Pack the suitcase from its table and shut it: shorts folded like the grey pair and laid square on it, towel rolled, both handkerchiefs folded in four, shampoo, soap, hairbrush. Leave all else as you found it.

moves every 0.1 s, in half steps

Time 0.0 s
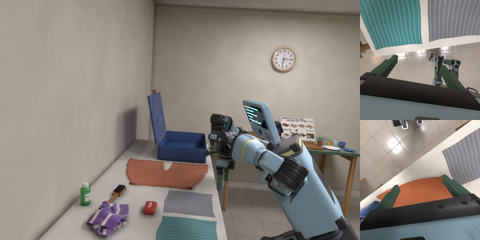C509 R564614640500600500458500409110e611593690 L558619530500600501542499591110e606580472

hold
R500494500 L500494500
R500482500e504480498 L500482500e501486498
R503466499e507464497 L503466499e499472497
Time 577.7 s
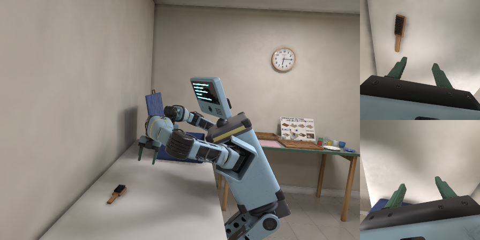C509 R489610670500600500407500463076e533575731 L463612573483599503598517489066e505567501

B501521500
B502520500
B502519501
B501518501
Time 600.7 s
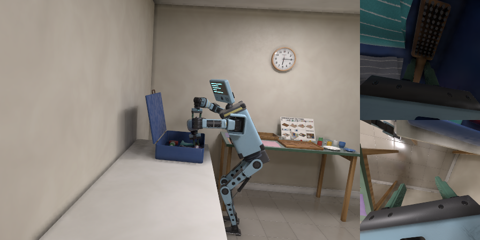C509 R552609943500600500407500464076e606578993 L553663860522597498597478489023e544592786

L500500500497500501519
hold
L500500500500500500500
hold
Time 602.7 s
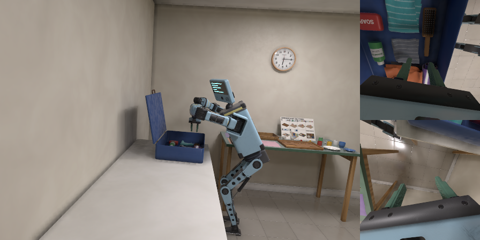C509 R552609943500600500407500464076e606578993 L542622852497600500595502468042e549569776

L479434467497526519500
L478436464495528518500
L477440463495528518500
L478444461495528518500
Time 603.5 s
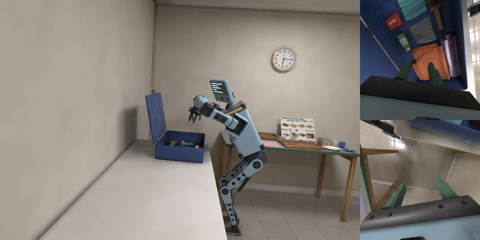C509 R553609943500600500407500464076e606578993 L532596836470595500569522431042e558559761

L481456471495528518500
L479456474495528518500
L481456478493528517500
L482456481491526518500
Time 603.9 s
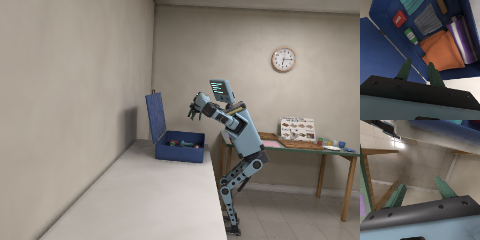C509 R552609943500600500407500464076e606578993 L529588831459591504551526418042e562558755

L482458483488524518500
L482460483487524520500
L484462484487524520500e516488487
L485462487487524520500
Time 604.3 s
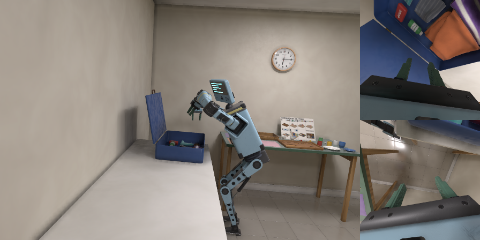C509 R552609943500600500407500464076e606578993 L525578827445584504528523407042e565556752

L483464489485524519500
L485466490484524520500
L484466492486524522500
L484470494487522520500
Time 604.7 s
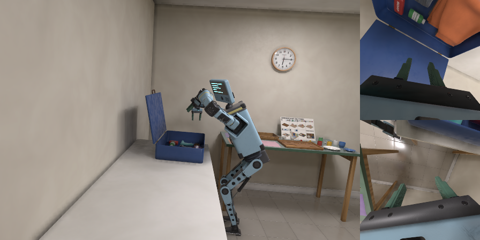C509 R552609943500600500407500464076e606578993 L522571826435576506510516402042e568555750

L488476497490518515500
L494484498492512512500
L496492499496506507500
hold
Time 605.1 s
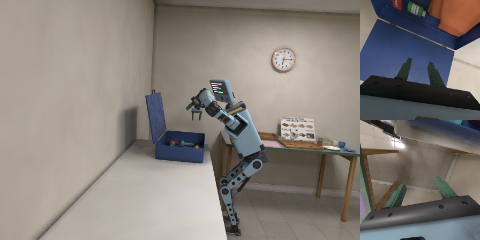C509 R553609943500600500407500464076e606578993 L520567825429570508499510400042e569555749

hold
hold
R500498500498508499500 L497492501499502502500
R503496499496516499500 L492482502499502504500
R503496499494524498500 L484474502499502509500
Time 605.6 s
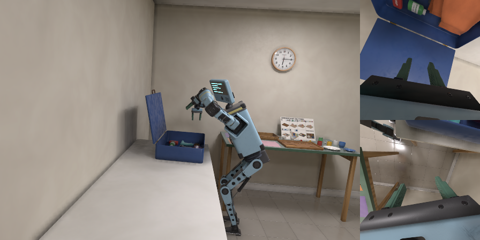C509 R553609943500600499405500468076e607578994 L519566825429570508498509400042e569555749

R504494501494530498500 L480468501498502511500
R503494499492534497500 L478466500498502511500
R504494498492534497500 L480466501498502511500e493502507
R504494498492534497500 L477466502499502512500e492504509
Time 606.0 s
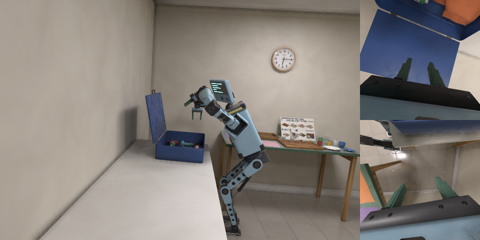C509 R554608942501600493400501494076e608578994 L514558825423564508496508400042e568554750

R503492499491534499500 L477470502499502512500
R503492499491534499500 L477468502498502513500
R504492498494534498500 L479468503497504512500
R502492497494532498500 L479470503498504511500
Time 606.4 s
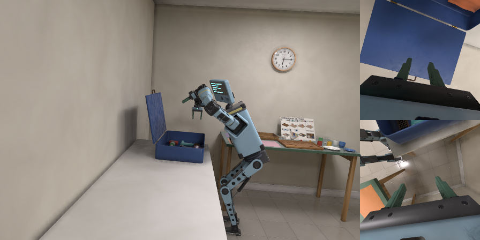C509 R554606942500599487402502520076e610578996 L509551826418557509493506400042e567553752

R502494497492532497500e514496507 L478472500499502512500
R504494498492534497500 L478474500498502513500e491506506
R504494498491534499500 L477474502498502513500e485514512
R502494497489532498500 L476478503498502511500e488510511
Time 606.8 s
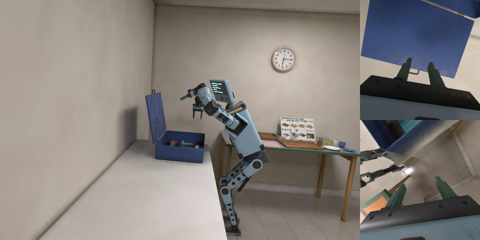C509 R555605942497598481410506544076e613579997 L505545826414549510491504401042e565555753

R502492497489532498500 L476474503499502512500
R503494495488534499500 L479476503499500512500
R503494495487532498500e525496509 L477478502501500510500
R503492495486532500500 L477476502501500510500
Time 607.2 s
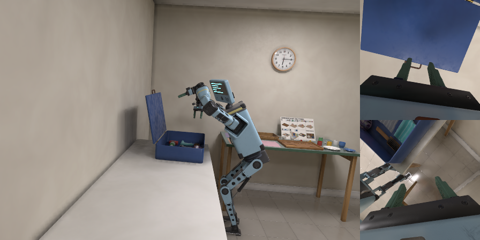C509 R556603941493596474424512564076e617578999 L500540827410542511490503401042e564554755

R502492494486532500500 L477478502501500510500
R501492491487530498500 L478478504499500512500
R501494491487530498500 L476480503499500512500
R503494492486532500500 L477480502501502510500
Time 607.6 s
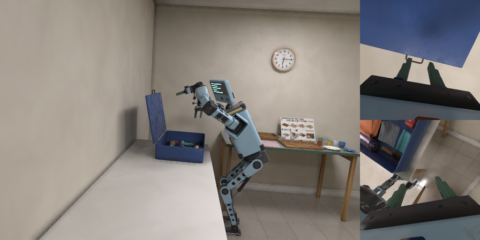C509 R556602939486593466442520579076e621579999 L494535828407535510489502401042e563554757

R503494492486532500500 L477480502501502510500
R501492491487532498500 L477480502501500510500
R501492491487532498500 L476482503499500512500
R499492490486532500500 L476484503499500512500
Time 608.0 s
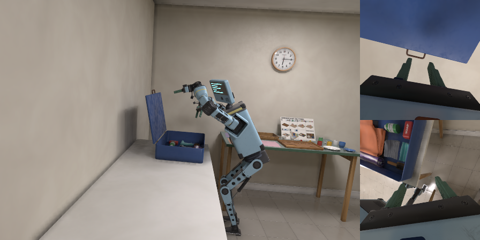C509 R556600937478589461463529588076e626580999 L489530828405528511489501401042e562554758

R502494489484532499500 L476484503501500510500
R502494489484530499500 L476484503501500510500
R501494491487530498500 L476486503501500510500
R500494493491524499500 L482488502501500510500
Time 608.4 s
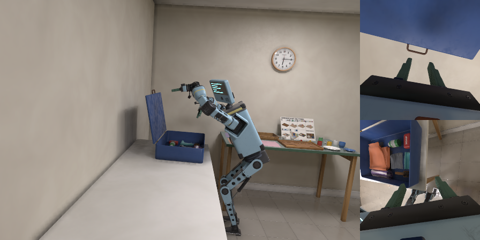C509 R557599935469585458485539591076e630581999 L484527829403521511488500401042e561555760

R500496493493518500500 L487492501
R501498496 L493496500501500503500
hold
R500500500500500500500
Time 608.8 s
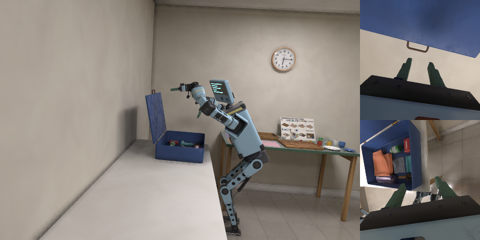C509 R557598934465584458492542590076e631581999 L482526829402518511488500401042e561555760

R500500500
L500502500500500500493
L496500502507500500500
L491500503516498498493
L486500503524496497495e494500508
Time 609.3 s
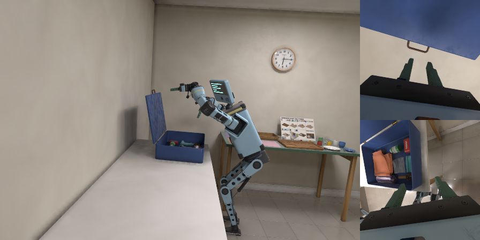C509 R557598934465584458492542590076e631581999 L481526830402517512489506401034e560556761

L482500502529494496500e493500510
L481500504534492496500
L481500504533494498500
L481500504533494498500
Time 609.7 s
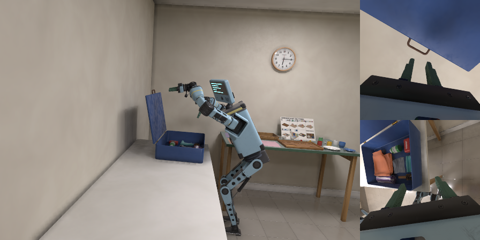C509 R557598934465584458492542590076e631581999 L477526830402517512494530405030e558557763

L479500503534494496500
L481500504534494496500
L481500504534494496500
L481500504534494496500
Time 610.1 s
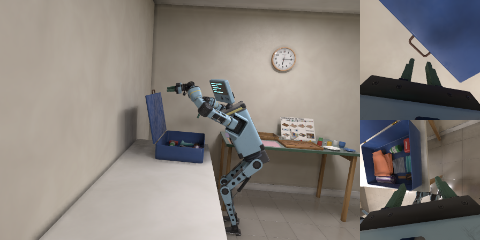C509 R557598934465584458492542590076e631581999 L473526831402517512499553415030e556559766

L479500503531492497500
L481500504531492497500
L481500504534494496500
L479500503534494496500
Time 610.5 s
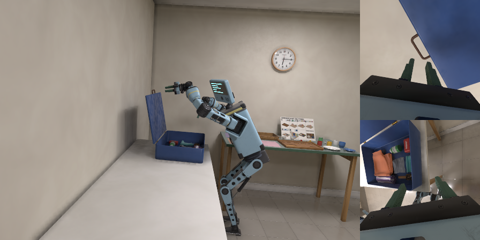C509 R557598934465584458492542590076e631581999 L468526832402518511505573432030e553561770

L481500504533494498500
L479500505533494498500
L481498504534494496500
L481500504534494496500e494500516
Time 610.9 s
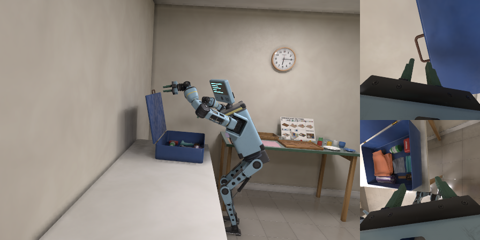C509 R557598934465584458492542590076e631581999 L464525833402517512510587452030e551563774

L479500503534494496500
L481500504533494498500
L481502504531494497500
L481500504532494495500
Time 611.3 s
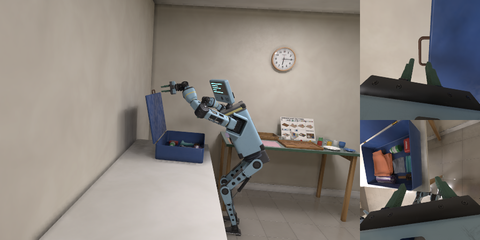C509 R557598934465584458492542590076e631581999 L460526834402517512514596476030e550564778

L481498504531494497500
L486500503526494498500
L490502501520496499500
L494500501510498499500
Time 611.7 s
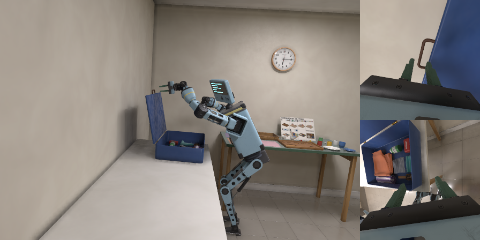C509 R557598934465584458492542590076e631581999 L456525834402517512517598497030e549565781

hold
hold
hold
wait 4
L498498499
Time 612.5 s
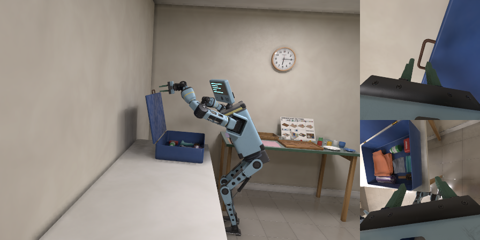C509 R557598934465584458492542590076e631581999 L456525834402517512517599498030e549565782

hold
L500500500
hold
L496502499
L487506501
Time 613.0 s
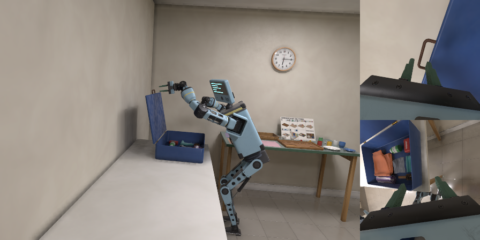C509 R557598934465584458492542590076e631581999 L456525834402517512517599498030e549565782

L476510503
L467512507
L458514508
L457512507
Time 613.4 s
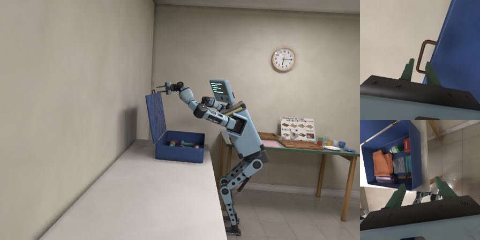C509 R557598934465584458492542590076e631581999 L450527835402517512517598498030e548565787

L458510505
L458508505
L462506506
L471504504
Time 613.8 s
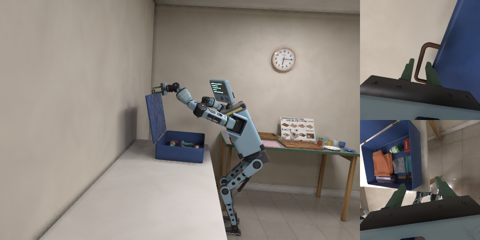C509 R557598934465584458492542590076e631581999 L439530837402517512517598498030e548563796

L483502501
hold
R500500500
L500500500
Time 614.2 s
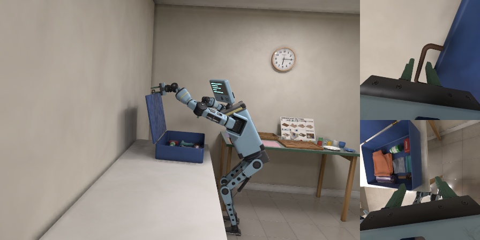C509 R557598934465584458492542590076e631581999 L437530837402517512517599498030e548562798

hold
L499500502500500500496
hold
L500500500500500500496
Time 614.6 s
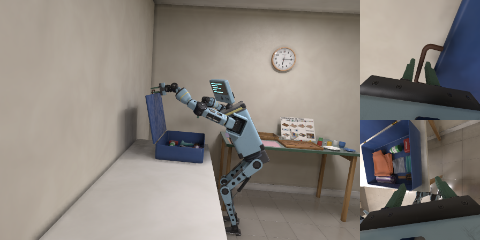C509 R557598934465584458492542590076e631581999 L437530837402517512517599498025e548562799

L500500500500500500496
hold
L500500500500500500496
hold
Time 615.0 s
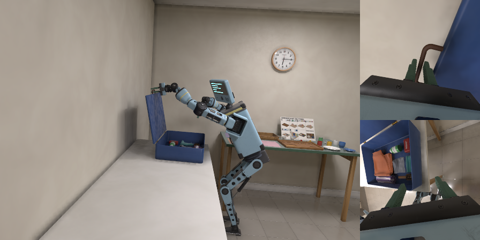C509 R557598934465584458492542590076e631581999 L437530837402517512517599498018e548562799

L500500500500500500496
hold
L500500500500500500496
hold
